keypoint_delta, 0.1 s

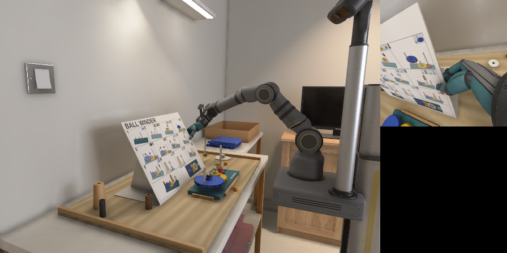R -2 239 1167, -13 44 -89, -79 49 35, 0, tips 13 33 104, 21 43 105, 6 43 104. Base. Camera 391, 0 15 99, 100 -1 0

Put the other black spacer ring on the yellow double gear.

R500500500503498499496502502t503524488i495488494m498490495 B500500500
